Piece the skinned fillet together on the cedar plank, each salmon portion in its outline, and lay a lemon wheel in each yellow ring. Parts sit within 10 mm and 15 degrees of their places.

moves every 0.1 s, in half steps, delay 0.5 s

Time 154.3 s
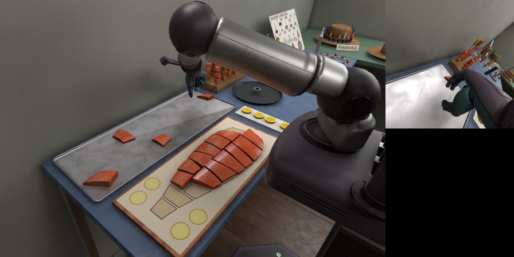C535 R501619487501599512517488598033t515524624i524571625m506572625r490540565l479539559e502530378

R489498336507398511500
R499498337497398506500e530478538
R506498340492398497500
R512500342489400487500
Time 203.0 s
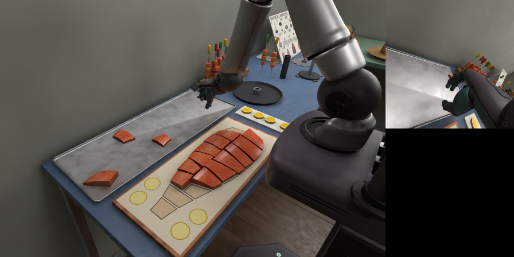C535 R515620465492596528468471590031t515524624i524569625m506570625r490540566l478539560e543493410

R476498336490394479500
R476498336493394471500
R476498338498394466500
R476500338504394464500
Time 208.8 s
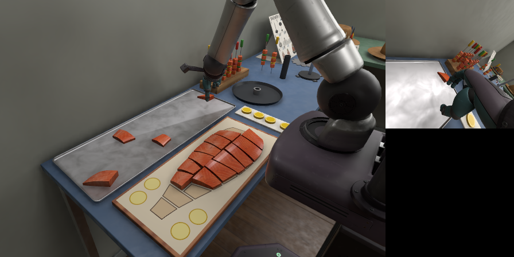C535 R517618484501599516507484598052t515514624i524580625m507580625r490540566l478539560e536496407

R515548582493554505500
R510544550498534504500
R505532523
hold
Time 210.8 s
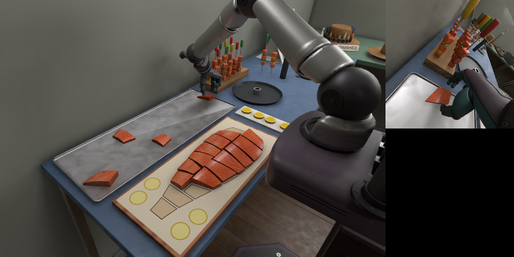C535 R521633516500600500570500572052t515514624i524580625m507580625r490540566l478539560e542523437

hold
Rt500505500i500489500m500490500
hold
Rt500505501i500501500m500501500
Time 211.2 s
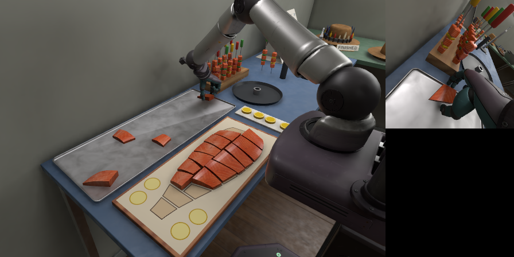C535 R521638516500600500569500572052t515514624i524580625m507580625r490540566l478539560e541527439

Rt500504500i500504499
Rt500504500
Rt500505500i500501500
hold
Ri500498500m500497499r500500499l501500499
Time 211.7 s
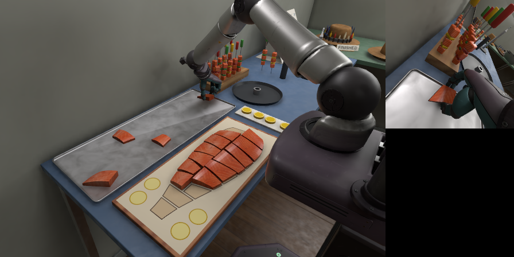C535 R521638517500600500570500572043t515517624i524574626m507575626r490540566l478539560e541527439

Rr500500498l501500498
Ri500495500m500498500r499500500l501500500
Rt500503499i500499500
Rt500504499i499499500m500498500r500500499l500500499
Rr500500497l500500498
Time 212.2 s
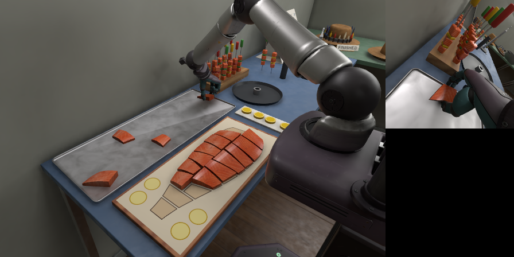C535 R521638516500600500569500572043t515521625i524578625m507580625r490540566l478539560e541527439

Rl500500497
Rr500501498
Rl500501498
Rr500501499
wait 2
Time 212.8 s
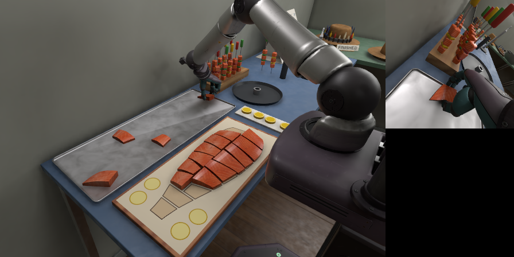C535 R521638516500600500569500572040t515523624i523577625m507578625r490540564l479539558e541527439

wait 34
R502496498
R502484498
R502466498e501480492
R501444492500496500500i500499500e504460482
R498428480500488500500
R494422449502468498500t500502500i500499500
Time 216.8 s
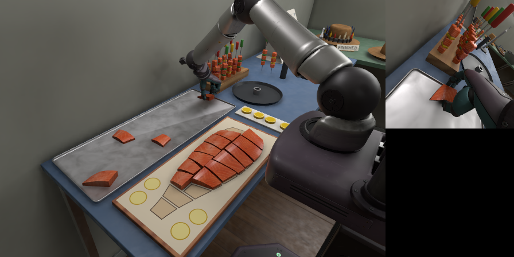C535 R521638516500600500569500572040t515523624i523577625m507578625r490541562l478540556e541527439

R486428408507444495500t500499500i501496500m500495500r500499504l501499504
R484444377511426493500i501496500
R481464365517420492500i500496500m500495500
R483480365519422492500t500501500i499500500m499500500e448430371
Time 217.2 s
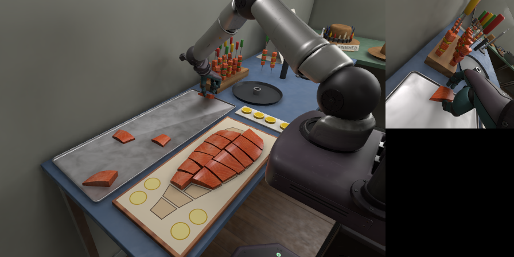C535 R521632516500600500569500573037t515525624i523576625m507577625r490541562l478540556e541524437

R486492378519432494500t500500501i500498500m500498500e441454383
R492500394515442496500t500501500i500499500e473468422
R496502409514450498500t500499500e513472471
R495502419514452500500i500499500
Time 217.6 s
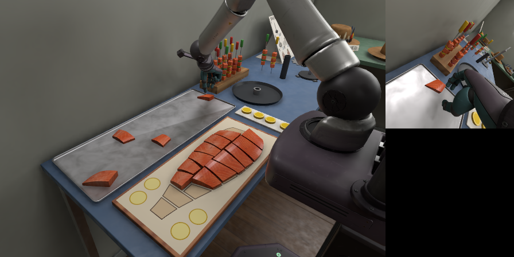C535 R519621502502600505543494590033t515524624i524572625m507572625r490540565l479539559e543507426

R492500414518448504500
R486500396519434506500
R482500375523422509500
R480500355521410510500
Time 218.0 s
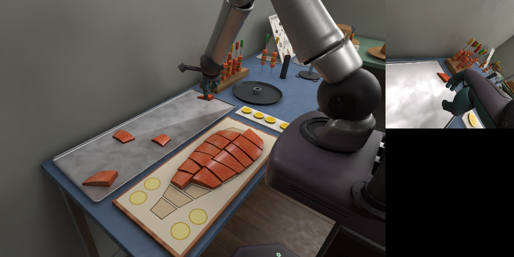C535 R516619483501599517505483598031t515525624i524571625m506570625r490540566l479539560e536497408

R478500340515402512500
R477500332505396509500
R477498332500394504500
R477498334494394495500
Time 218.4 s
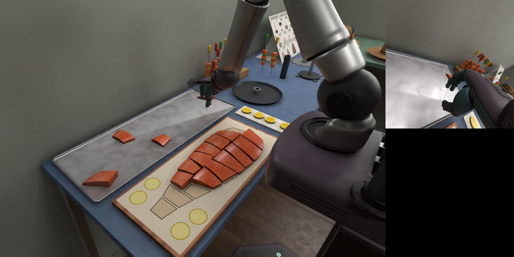C535 R515620468494596527475473593032t515524624i524570625m507570625r490540566l479539560e542493409

R476498336492394485500
R476498336491394475500
R476500338494394467500
R476500338500394464500
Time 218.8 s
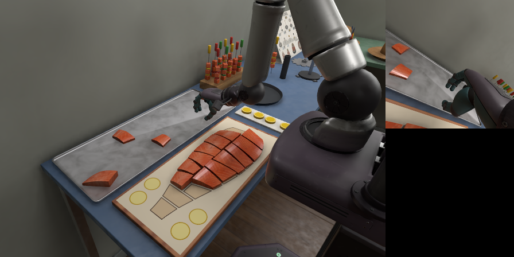C535 R511620442475593525432464564032t515524624i524570625m507570625r490540566l479539560e547494414

R476500340506394464500
R476502342512396469500
R475506348515402476500
R477516367514414485500
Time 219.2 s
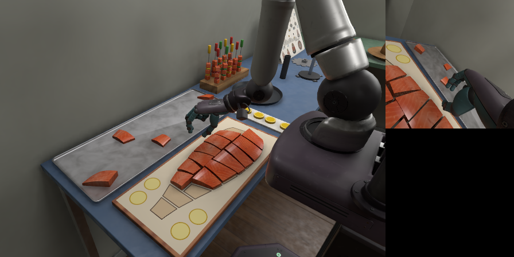C535 R506619414474596504405473514032t515524624i524570625m507570625r490540566l479539560e551490412

R482526389509428491500
R489532424504450496500
R495530455500470498500
R498522480500486500500
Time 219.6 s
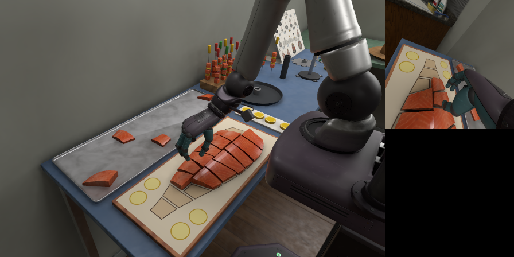C535 R503620386494600496410493456032t515524624i524570625m507570625r490540566l479539560e551485403

hold
hold
hold
hold
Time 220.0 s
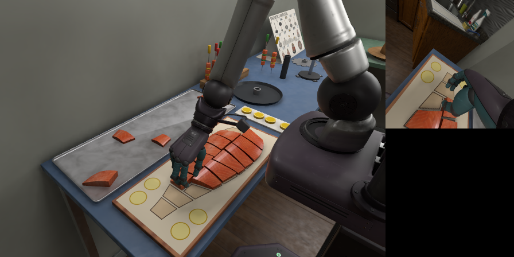C535 R500624369500600500433500425032t515524624i524570625m507570625r490540566l479539560e543488399

hold
hold
R502498502
hold
hold
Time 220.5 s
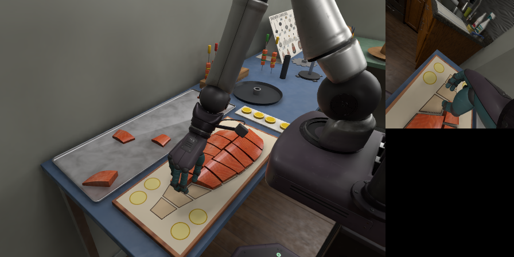C535 R500626367500600500436500423032t515524624i524570625m507570625r490540566l479539560e539491400

hold
R504486500t500494500i500506500m500506500
R504476500t500491500i500509500m500509500
R504476500
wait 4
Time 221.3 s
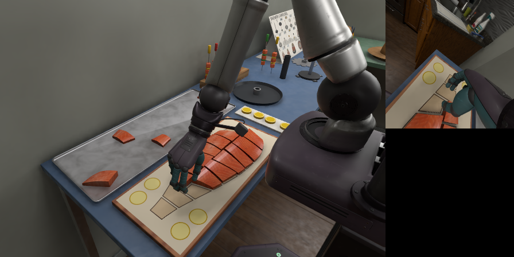C535 R500625367500600500436500423038t515521624i524573625m507573625r490540566l479539560e540490400

R505486513500508500500t500498500i500502500m500502500
R508472533498520502500
R514468570498542504500i500501500
R522474607493564507500
R526484640490584515500
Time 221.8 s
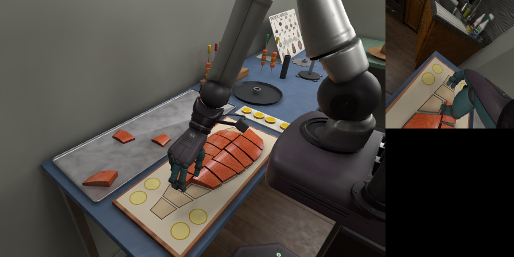C535 R500623367500600500436500423049t515515624i524579625m507579625r490540566l479539560e542488398

R528494656487596523500
R531498665490602531500
R533500669496604534500
R533500669502604534500
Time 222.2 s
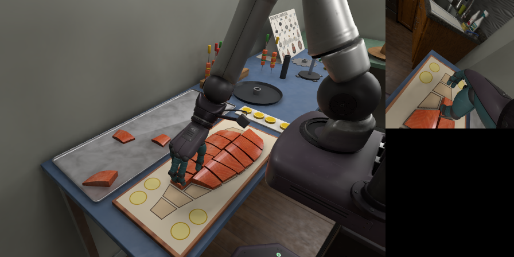C535 R501620372499600499429499430052t515513624i524580625m507580625r490540566l479539560e547485398

R533502669506604533500
R533502667509606527500
R531502667510606519500
R529500664507606509500
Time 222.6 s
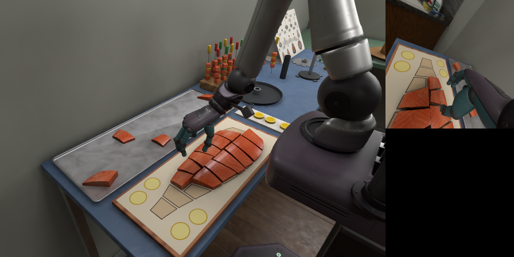C535 R504618395487599495404486474053t515513624i524580625m507581625r490540566l479539560e554485405

R525500664502604500500
R521498666495604493500
R518498661485602490500
R513496636481588492500
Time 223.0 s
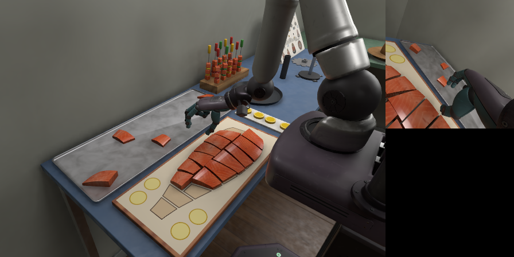C535 R508618424470595509410468531053t515513624i524580625m507581625r490540566l479539560e554491414

R508496610478572496500e443506455
R506496591480560498500e433514456
R503496583480554498500e423526455
R500496574484548500500e426532463
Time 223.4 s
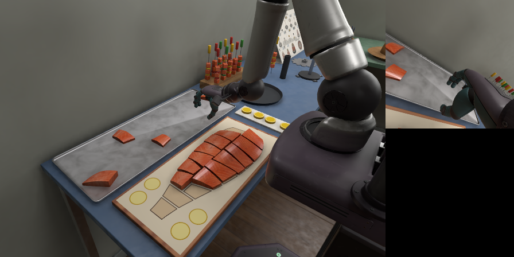C535 R513619453480594528444466576053t515513624i524580625m507581625r490540566l479539560e549492414

R498494566486540502500e444532481
R499496562488536503500e480524516
R503498561488536503500e516518550
R507500559488536503500e540514571
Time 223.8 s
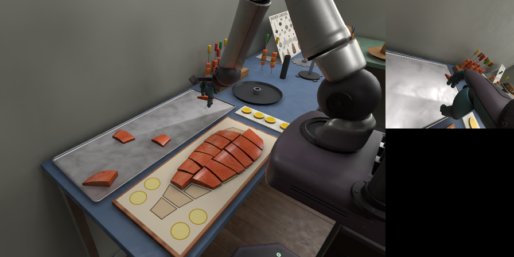C535 R517619474496597522484477596053t515513624i524580625m507581625r490540566l479539560e542493408

R512506574485546504500e546528588
R516514603483562506500
R520528621483574506500
R521542613487570507500
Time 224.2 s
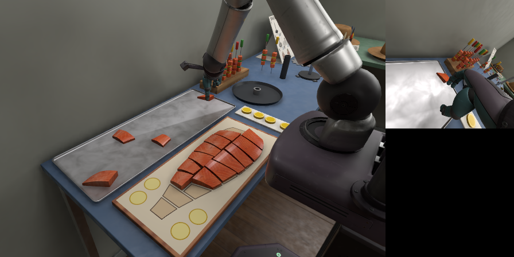C535 R517618486501599514509486599053t515513624i524580625m507581625r490540566l479539560e532498404

R516548584491556505500
R510544551498536504500
R505532525
R503518510
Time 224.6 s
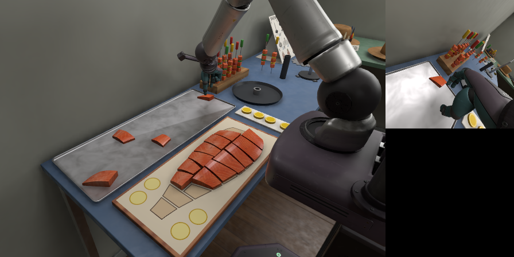C535 R519619499502600506534493594053t515513624i524580625m507581625r490540566l479539560e539502418

hold
hold
hold
hold
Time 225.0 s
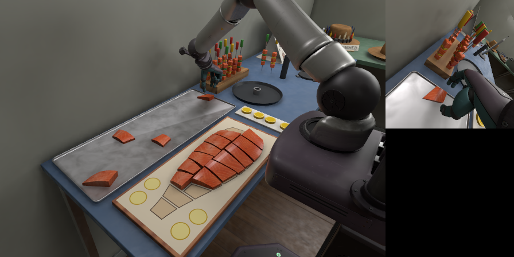C535 R521626515500600499564500577053t515513624i524580625m507581625r490540566l479539560e541518433

hold
hold
R500498496
hold
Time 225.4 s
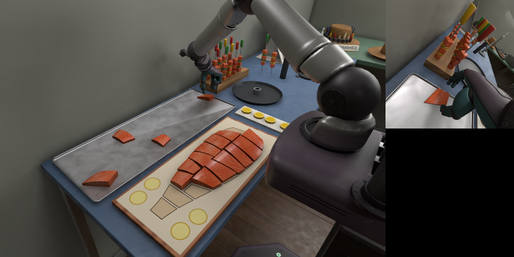C535 R521629516500600500567500575053t515513624i524580625m507581625r490540566l479539560e540520435

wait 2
R500522496
R500542496
R500554496e481538510
R502546498
R502530498
R500514498500500500500
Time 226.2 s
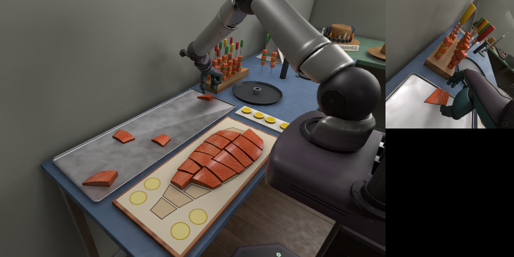C535 R521629516500600500567500575053t515513624i524580625m507581625r490540566l479539560e540520434

hold
hold
hold
Rt500506500i500494500m500494500
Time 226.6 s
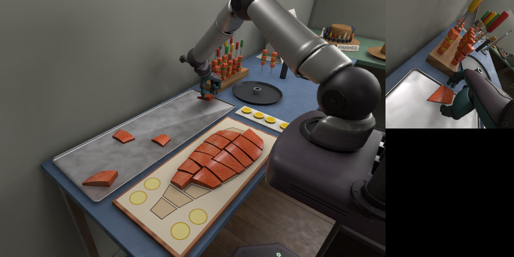C535 R521636516500600500567500575053t515513624i524580625m507581625r490540566l479539560e538525436

Rt500502500i500499500m500499500
Rt500504500i500499500m500499500r500500499l500500499
Rt500503500i500498500m500498500r500500497l500500498
Rl500500497
hold
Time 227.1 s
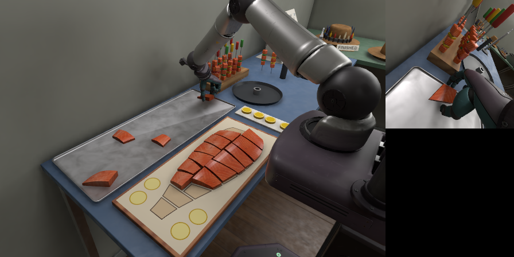C535 R521638515500600500567500575053t515513624i524580625m507581625r490540566l479539560e537526436

Rt500502500i500497500r500501498l500501498
Rm500497500
Rt500502500
hold
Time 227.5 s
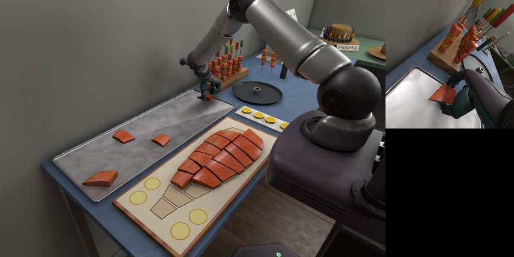C535 R521638516500600500567500575047t515518624i524578625m507579625r490540565l479539559e538526436

Rt500502500i499497500
Rm499497499
Rt500502500
Ri500496499m500496499
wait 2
Ri500497500
